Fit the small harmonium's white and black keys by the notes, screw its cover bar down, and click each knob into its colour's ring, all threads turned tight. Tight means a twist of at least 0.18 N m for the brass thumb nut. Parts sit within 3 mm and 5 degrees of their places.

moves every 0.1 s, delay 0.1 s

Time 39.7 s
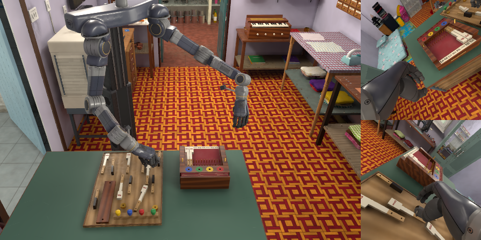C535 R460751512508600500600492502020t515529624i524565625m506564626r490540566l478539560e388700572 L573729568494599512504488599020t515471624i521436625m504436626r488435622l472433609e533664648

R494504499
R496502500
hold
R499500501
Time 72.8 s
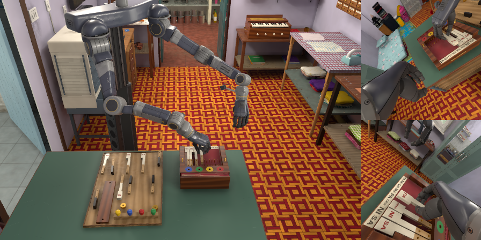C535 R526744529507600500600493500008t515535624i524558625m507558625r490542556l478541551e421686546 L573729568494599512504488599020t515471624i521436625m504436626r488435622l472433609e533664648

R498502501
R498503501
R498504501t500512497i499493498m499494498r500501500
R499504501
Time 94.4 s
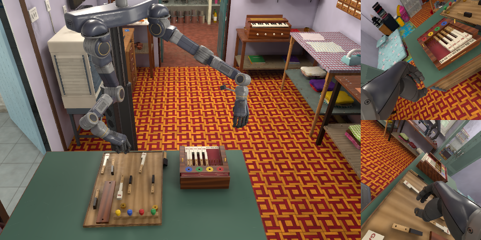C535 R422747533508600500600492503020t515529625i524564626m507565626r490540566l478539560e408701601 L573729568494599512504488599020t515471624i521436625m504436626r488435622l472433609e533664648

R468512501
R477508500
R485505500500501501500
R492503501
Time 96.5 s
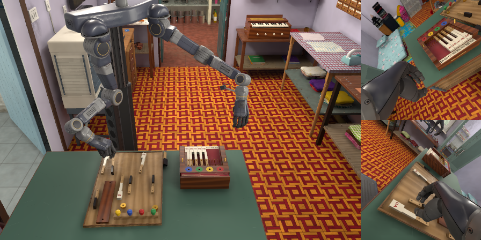C535 R404754533507600500600493502020t515529625i524564626m507564626r490540566l478539560e405702596 L573729568494599512504488599020t515471624i521436625m504436626r488435622l472433609e533664648

R489511500t500501500m500499500
R493511501t500499500i500501500r500500501
R497510501
R499510500
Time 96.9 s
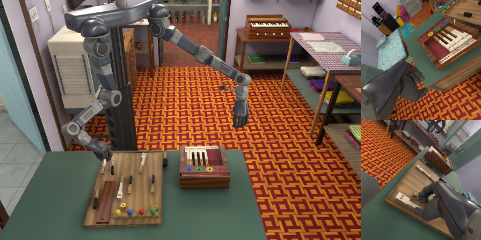C535 R400759533507600500600493502015t515532624i524562626m507562626r490540566l479539560e404702595 L573729568494599512504488599020t515471624i521436625m504436626r488435622l472433609e533664648

R500509500
R500506501
hold
hold
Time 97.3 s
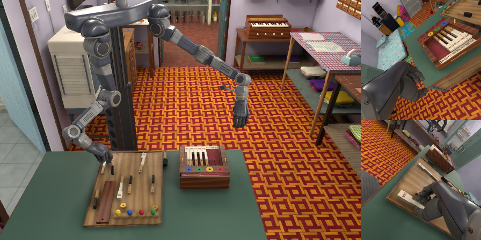C535 R400763533507600500600493502016t515532624i523562625m507562626r490540566l479539560e404702594 L573729568494599512504488599020t515471624i521436625m504436626r488435622l472433609e533664648

R500500501
R501501501
R502501501
R503502501
R503503500
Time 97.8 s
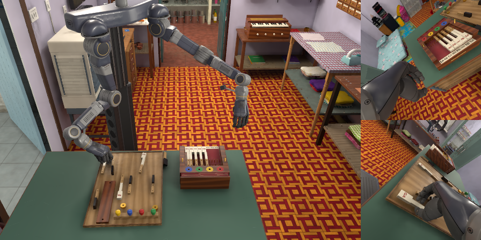C535 R400764533507600500600493502016t515532624i523562625m507562626r490540566l479539560e404702594 L573729568494599512504488599020t515471624i521436625m504436626r488435622l472433609e533664648

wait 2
Rm500501500
hold
R499500501t500503500i500496500m500495500
Rt500504500i500495500
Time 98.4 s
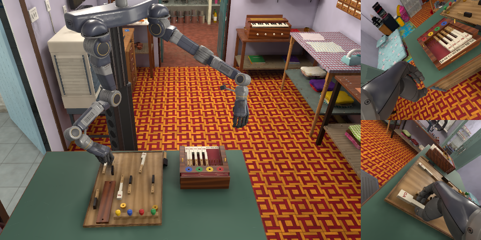C535 R401765533507600500600493502016t515532624i523562625m507562625r490540566l479539560e404702595 L573729568494599512504488599020t515471624i521436625m504436626r488435622l472433609e533664648

Rt500504500i500495500m500494500
Rt500499500i500495500m500499499
Rt500502500i500499500m500498499
Rt500508498i499498499m499496498r500501498l500501499
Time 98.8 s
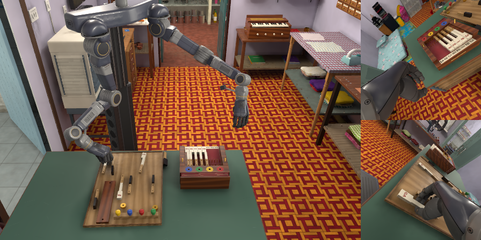C535 R401765533507600500600493502010t515532625i524557626m507558626r490540566l479539560e404702595 L573729568494599512504488599020t515471624i521436625m504436626r488435622l472433609e533664648

Rt501513496i499497498m499495498r500500497l500500497
Rt501513496i499495498m499494498r500500497
Ri499494498r500500497l501500497
R499498500i499493498r500500497
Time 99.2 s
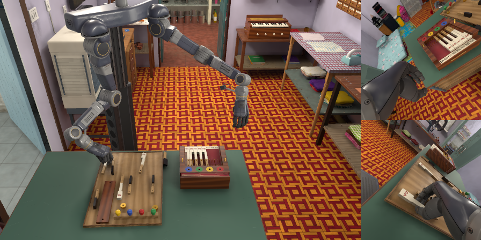C535 R401765533507600500600493502008t515535624i523558625m506557625r490540563l479539557e404702595 L573729568494599512504488599020t515471624i521436625m504436626r488435622l472433609e533664648

R499496500m500493497r500500497l501501498
R500490501r500500497l500500498
R501482501
R507474501m500494497r500501497l500500498
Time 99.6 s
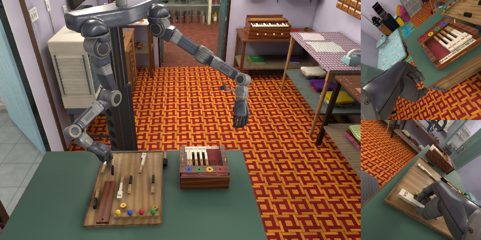C535 R401761533507600500600493502007t515535624i524557625m506557626r490540560l479539554e404702595 L573729568494599512504488599020t515471624i521436625m504436626r488435622l472433609e533664648

R516470501
R531472501
R543477501r499501498l500501499
R548479501
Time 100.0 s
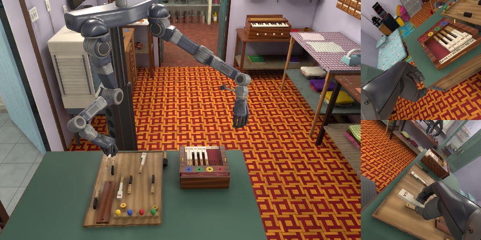C535 R412750533506600500600494502007t515534624i524557625m507557625r490541558l479540553e406702598 L573729568494599512504488599020t515471624i521436625m504436626r488435622l472433609e533664648

R549480500
R549481501r500502499l500501499
R549482501
R549483501
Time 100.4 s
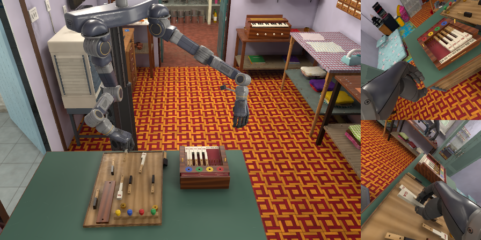C535 R434741532506600500600494502007t515535624i524557625m507557625r490542556l478541551e406701603 L573729568494599512504488599020t515471624i521436625m504436626r488435622l472433609e533664648

R550485500
R550487500500501499500
R551489500
R551492500
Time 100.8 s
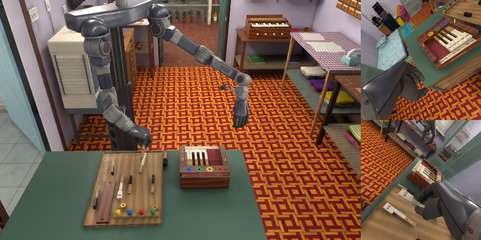C535 R456735532506600500600494501007t515535624i524557625m507557625r490543556l478541551e400702598 L573729568494599512504488599020t515471624i521436625m504436626r488435622l472433609e533664648

R551494500
R552497500
R552499499
R552499499
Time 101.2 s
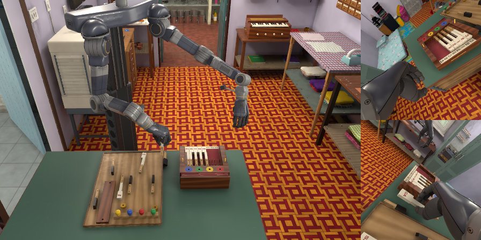C535 R480733531506600501600494502007t515535624i524557625m507557625r490543556l478541551e394702579 L573729568494599512504488599020t515471624i521436625m504436626r488435622l472433609e533664648

R552499499
R552500499
R553500499
R553499498
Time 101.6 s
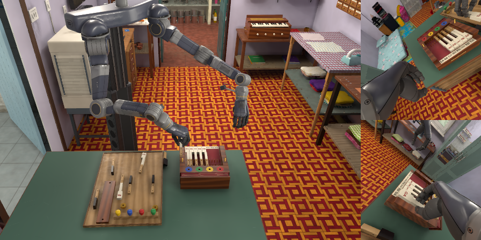C535 R503733531506600501600494502007t515535624i524557625m507557625r490543556l478541551e401696558 L573729568494599512504488599020t515471624i521436625m504436626r488435622l472433609e533664648

R552498498
R551499498499502499500
R547500498
R535505499
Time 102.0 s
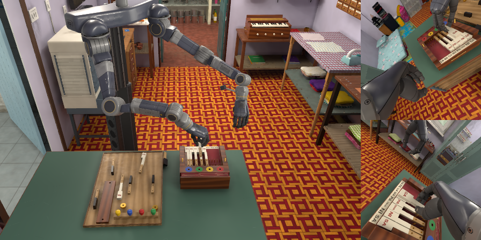C535 R526733530506600500600494501007t515535624i524557625m507557625r490543556l478541551e419687547 L573729568494599512504488599020t515471624i521436625m504436626r488435622l472433609e533664648

R521511498
R510516498500500499500
R503517498
R500516499
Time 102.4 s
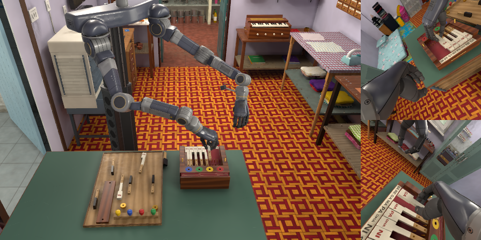C535 R535739530507600501600493500007t515535624i524557625m507557625r490543556l478541551e430682546 L573729568494599512504488599020t515471624i521436625m504436626r488435622l472433609e533664648

R498514500t501512496m499495498
R498508500
hold
hold
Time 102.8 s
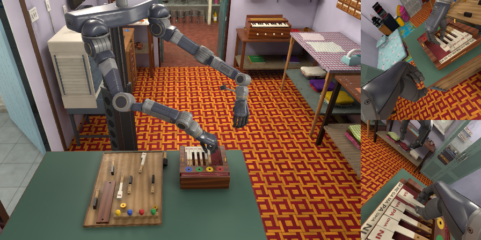C535 R535744529507600500600493500007t515535624i524557625m506557626r490543556l478541551e432682548 L573729568494599512504488599020t515471624i521436625m504436626r488435622l472433609e533664648

hold
hold
hold
R498498500
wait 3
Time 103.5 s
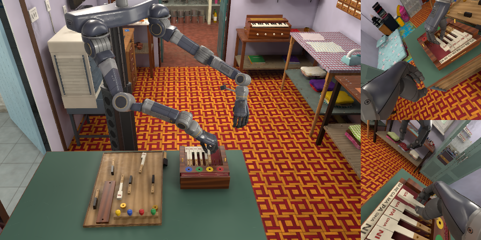C535 R535744529507600500600493500007t515535624i524557625m506557626r490543556l478541551e431682547 L573729568494599512504488599020t515471624i521436625m504436626r488435622l472433609e533664648

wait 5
R498500501499499499500
R499501501
R499502501499499499500
R499502502499499499500
R498503502
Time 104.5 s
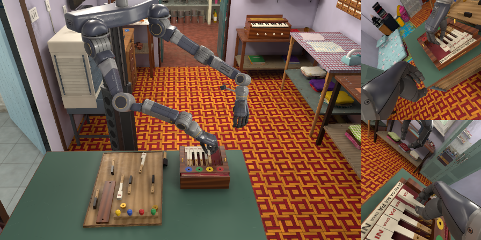C535 R535744529508600499600492502007t515535624i524557625m506557626r490543556l478541551e431682548 L573729568494599512504488599020t515471624i521436625m504436626r488435622l472433609e533664648

R498503501
R498503500
R499503500
R499503500
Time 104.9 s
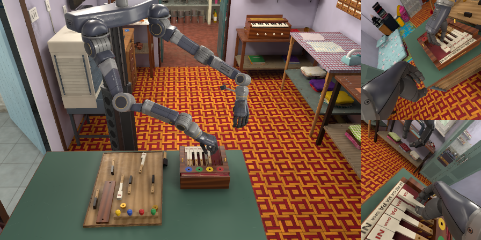C535 R535746529509600499600492502007t515535624i524557625m506557626r490543556l478541551e431683548 L573729568494599512504488599020t515471624i521436625m504436626r488435622l472433609e533664648

R498503501
hold
R498500501
hold
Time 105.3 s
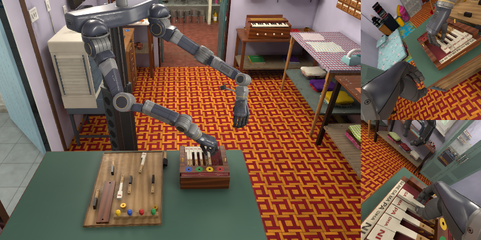C535 R535748529509600499600491502007t515535624i524557626m506557626r490543556l478541551e432683549 L573729568494599512504488599020t515471624i521436625m504436626r488435622l472433609e533664648

Rt500512496i499493497m500495498
hold
hold
Rt500506498i499497499m500498499
R498501500t500500501i500500501m499500500
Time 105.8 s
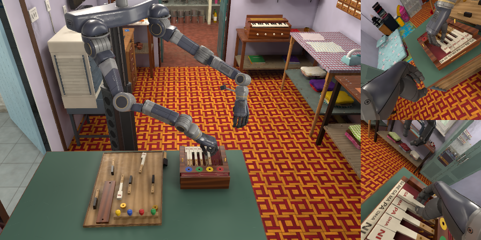C535 R535748529508600499600492502007t515535624i524557625m506557626r490543556l478541551e432683549 L573729568494599512504488599020t515471624i521436625m504436626r488435622l472433609e533664648

Rt500498500i500501500m500501500
R498499501500499500500t500497500i500502500m500502500
R498493501t500495499i500503499m500503499
R499484500t500494500i500506499m500506499r500499502l500499501e497496493
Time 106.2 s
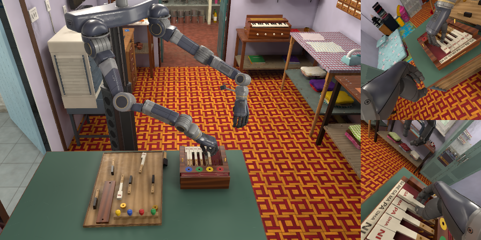C535 R535748530508600499600492503011t515534624i524559626m506559626r490543556l478541551e432682549 L573729568494599512504488599020t515471624i521436625m504436626r488435622l472433609e533664648

R499473500t500497500i500504500r500497503l501497503
R498466500m500503500r500499505l501498505
R498471501r500499503
R499480501r500501505
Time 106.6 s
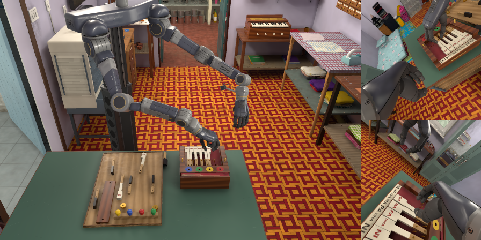C535 R535738529509600499600491503021t515529624i524564625m506565625r490541559l479539554e429682546 L573729568494599512504488599020t515471624i521436625m504436626r488435622l472433609e533664648

R499490501l500500502
hold
Rr500500502l500500502
hold
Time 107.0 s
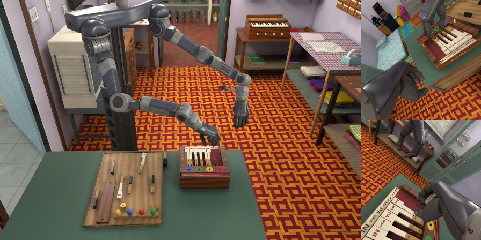C535 R535732529509600499600492503021t515529624i524564626m506565625r490542564l478539557e429681545 L573729568494599512504488599020t515471624i521436625m504436626r488435622l472433609e533664648

Rr500499501l501500502
Rr500499501
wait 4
Re501502499 L498498501e501501498
Re501506498 Le502505500
Re501510497 Le503508500
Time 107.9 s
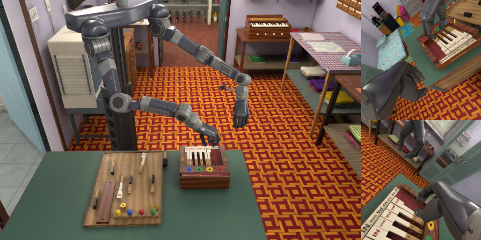C535 R535733530509600499600491503021t515529624i524564626m506565625r490541566l479539560e429682544 L573729568494599512504488599020t515471624i521436625m504436626r488435622l472433609e533665648

Re501512496 L499498500e503510500
R499498500e501513495 Le504511501
Re502513495 Le504512501
Re502513496 Le504511501
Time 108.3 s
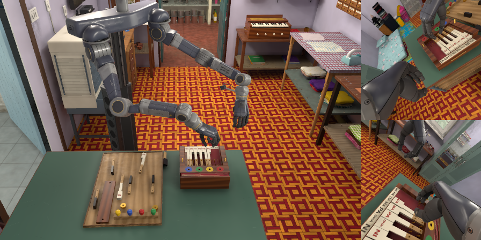C535 R535733530509600499600491503021t515529624i524564626m506565625r490541566l479539560e429687543 L573729568494599512504488599020t515471624i521436625m504436626r488435622l472433609e535669650

Re502512496 Le503510500
Re502511496 Le503509499
Re502508497 Le502507498
R499500500 L498500501
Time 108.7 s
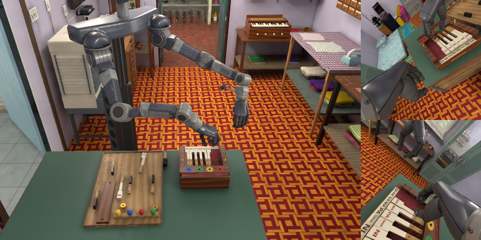C535 R535733530509600499600491503021t515529624i524564626m506565625r490541566l479539560e429693541 L573729568494599512504488599020t515471624i521436625m504436626r488435622l472433609e536674652

Re502502499 Le500502497
hold
hold
L499499500
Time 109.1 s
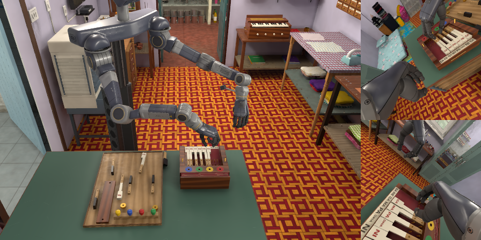C535 R535733530509600499600491503021t515529624i524564626m506565625r490541566l479539560e429695541 L573729568494599512504488599020t515471624i521436625m504436626r488435622l472433609e537676652

hold
R498499501
R493499501
R486500501500501500500
R475500502
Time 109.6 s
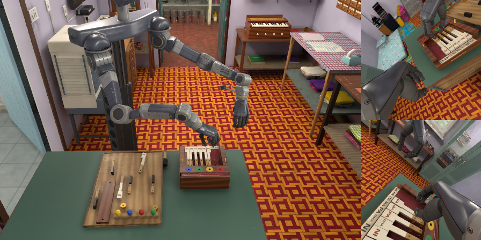C535 R534733530508600499600492503021t515529624i524564626m506565625r490541566l479539560e428695541 L573729568494599512504488599020t515471624i521436625m504436626r488435622l472433609e537676652

R464499502500502500500
R456499502
R451500502500502500500
R449502502500502501500
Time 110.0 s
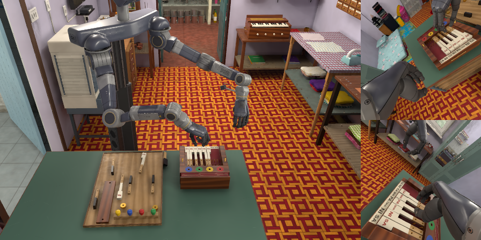C535 R520732531509600498600491500021t515529624i524564626m506565625r490541566l479539560e416703544 L573729568494599512504488599020t515471624i521436625m504436626r488435622l472433609e537676652

R449504502501502501500
R450507502501502501500e466518529
R450510502500502501500e470517536
R450512502500502501500
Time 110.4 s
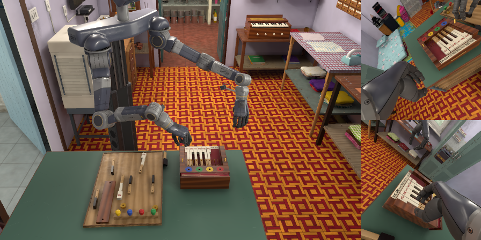C535 R499734532509600499600491497021t515529624i524564626m506565625r490541566l479539560e400713556 L573729568494599512504488599020t515471624i521436625m504436626r488435622l472433609e537676652

R450515503
R452519503501501501500
R454521502501502501500
R456522502500502501500
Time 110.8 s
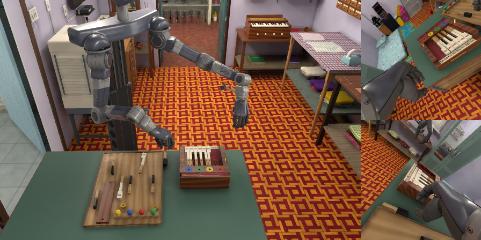C535 R477741533509600499599491494021t515529624i524564626m506565625r490541566l479539560e394719581 L573729568494599512504488599020t515471624i521436625m504436626r488435622l472433609e537676652

R459523502500501502500
R466520502
R473515502500501501500
R481510501
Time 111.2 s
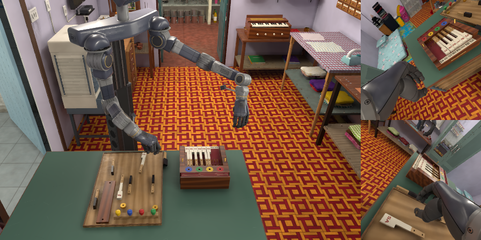C535 R461749534508600499599492491021t515529624i524564626m506565625r490541566l479539560e401718602 L573729568494599512504488599020t515471624i521436625m504436626r488435622l472433609e537676651

R488506501
R493504501
R495502500
R497501500
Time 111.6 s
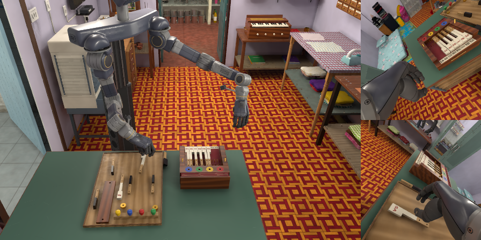C535 R455753535507600499599492490021t515529624i524564626m506565625r490541566l479539560e404717607 L573729568494599512504488599020t515471624i521436625m504436626r488435622l472433609e537676651

hold
R498500501
hold
hold
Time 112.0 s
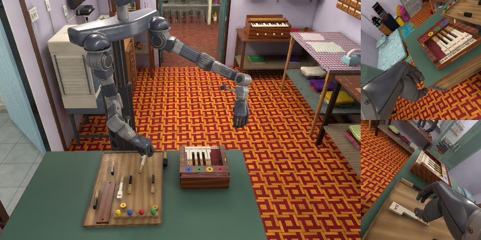C535 R454753535507600499599493490021t515529624i524564626m506565625r490541566l479539560e404717607 L573729568494599512504488599020t515471624i521436625m504436626r488435622l472433609e537676651

R494505501
R490510501
R489512501
R490511501
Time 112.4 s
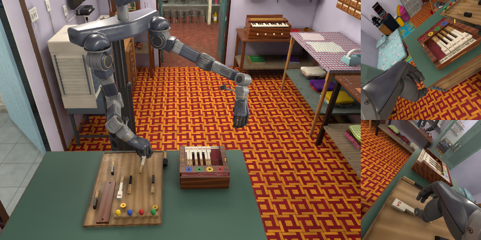C535 R452756535507600499599493490021t515529624i524564626m506565625r490541566l479539560e405717608 L573729568494599512504488599020t515471624i521436625m504436626r488435622l472433609e537676651

R493510500
R497510500
R499510500
R499510501
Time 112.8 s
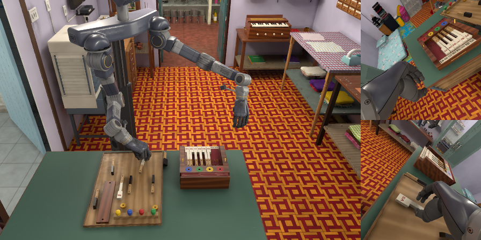C535 R449761535507600499599493490021t515529624i524564626m506565625r490541566l479539560e406716609 L573729568494599512504488599020t515471624i521436625m504436626r488435622l472433609e537676651

R499509501
R499507500
hold
hold
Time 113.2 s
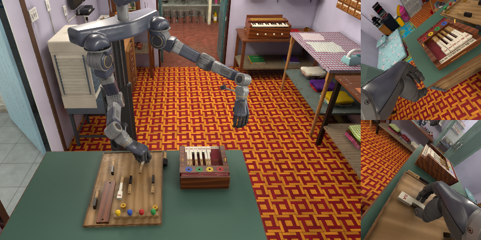C535 R449765535507600499599493490021t515529624i524564626m506565625r490541566l479539560e406716610 L573729568494599512504488599020t515471624i521436625m504436626r488435622l472433609e537676651

hold
Rt500504500i500495500m500495500
hold
Rt500504500i500494500m500495500
Rt500503500i500494500m500495500
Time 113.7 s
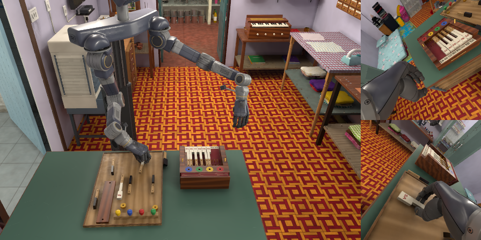C535 R449764535507600499599493490013t515532624i524560626m506560625r490541566l479539560e406716610 L573729568494599512504488599020t515471624i521436625m504436626r488435622l472433609e537676651

R499500501t500503500i500494500m500495500
Rt500499500i500499499m500495500
Rt500503499i499497499m500499499
Rt501509497i499496498m500498498r500500498l500500498
